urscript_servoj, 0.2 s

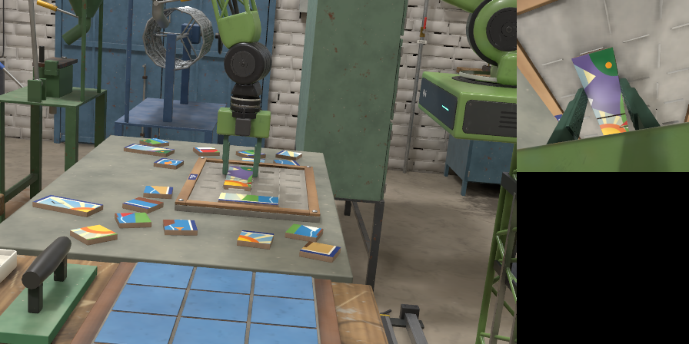R joints 11 57 141 0 -18 79, 554 -95 8, 0 0 -100, -100 0 0, 54. Torso joints 816. Base. Camera 487 1457 391, 2 -97 -24, -100 -4 8
servoj([0.1894, 0.9949, 2.4679, 0.0032, -0.3208, 1.3763])
rq_move(122)
set_torso([0.816])
set_base([0.000, 0.000, 0.0000])

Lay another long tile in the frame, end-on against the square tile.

rq_move(85)
